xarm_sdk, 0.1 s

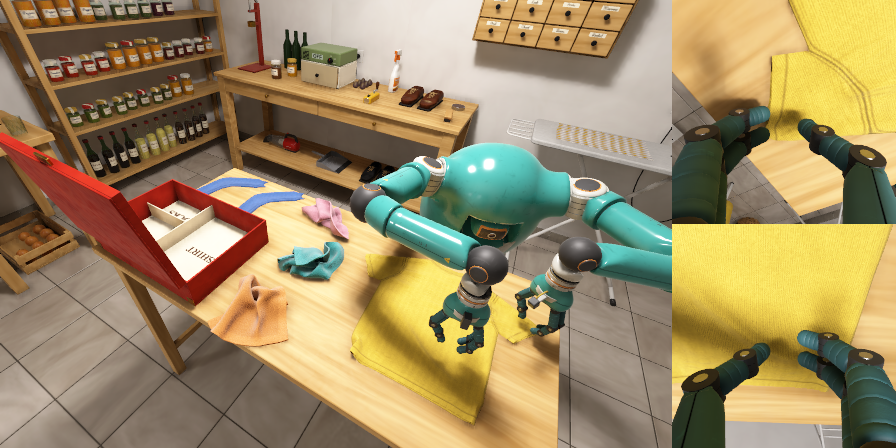R 573 -153 73, 4 1 -100, 18 98 2, 26, tips 0 -22 145, 12 21 147, -12 21 146. L 453 61 46, 0 1 -100, -79 -61 -1, 26, tips 0 22 145, 12 -21 147, -12 -21 147. Base. Camera 1011 -368 714, -77 -12 -63, -19 98 5
right.set_servo_cartesian([573.2, -152.8, 73.1, 179.0, 2.4, 169.3])
right.set_gripper_position(174)
right.move_thumb(0.0, -22.1, 145.3)
right.move_index(11.5, 20.8, 146.6)
right.move_middle(-11.5, 20.8, 146.4)
left.set_servo_cartesian([452.5, 60.9, 45.6, -179.6, 0.3, -52.3])
left.set_gripper_position(177)
left.move_thumb(0.0, 22.1, 145.2)
left.move_index(11.5, -21.3, 147.0)
left.move_middle(-11.5, -21.4, 147.0)
base.move(0.0, 0.0, 0.0)

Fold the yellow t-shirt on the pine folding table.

right.set_servo_cartesian([601.2, -142.1, 71.1, 179.3, 3.5, 165.3])
right.set_gripper_position(176)
right.move_thumb(0.0, -22.4, 145.0)
right.move_index(11.5, 20.5, 146.3)
right.move_middle(-11.5, 21.0, 146.3)
left.set_servo_cartesian([452.5, 60.9, 43.6, -179.6, 0.3, -52.3])
left.set_gripper_position(176)
left.move_thumb(0.0, 22.0, 145.3)
left.move_index(11.5, -21.1, 147.1)
left.move_middle(-11.5, -21.3, 147.0)
